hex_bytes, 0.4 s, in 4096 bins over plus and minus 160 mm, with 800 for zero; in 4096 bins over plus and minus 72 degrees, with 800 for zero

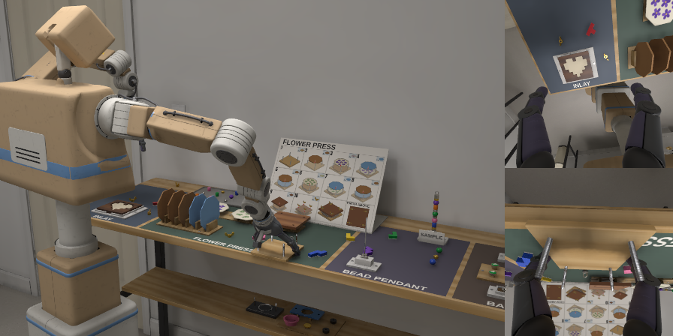R 74 676 1578, 29 82 50, -86 0 50, 118, tips 0 -67 147, 0 68 147. L -453 431 1964, 0 100 0, 78 0 -63, 126, tips 0 75 146, 0 -74 147. Base. Camera 692, 0 26 97, 100 1 0

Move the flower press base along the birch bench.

80680B80A8008008000008006FC7DA8009527CD800800800800800800000800800800800800800800800800
